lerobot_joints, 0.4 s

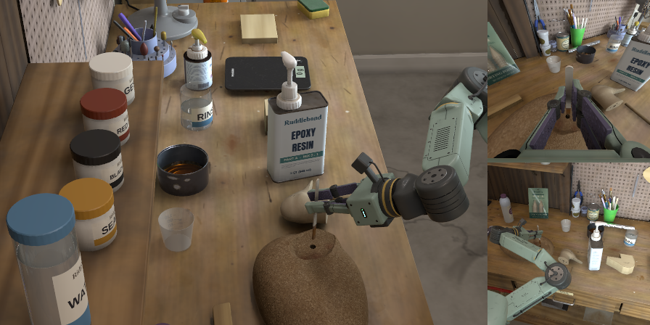R joints 60 108 -72 127 -126 106 95, 749 -79 1066, 71 -53 -47, -59 -81 1, 8. Torso joints 611. Base. Camera 952 1031 1980, -5 -80 -59, -100 7 0
{"j1.pos": 60.1, "j2.pos": 108.1, "j3.pos": -72.2, "j4.pos": 126.9, "j5.pos": -126.3, "j6.pos": 106.1, "j7.pos": 95.1, "grip.pos": 7, "t1.pos": 610.6, "forward.pos": 0.0, "left.pos": 0.0, "turn_left.pos": 0.0}

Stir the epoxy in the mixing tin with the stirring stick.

{"j1.pos": 59.8, "j2.pos": 107.0, "j3.pos": -74.5, "j4.pos": 128.1, "j5.pos": -128.0, "j6.pos": 105.9, "j7.pos": 96.9, "grip.pos": 0, "t1.pos": 610.7, "forward.pos": 0.0, "left.pos": 0.0, "turn_left.pos": 0.0}
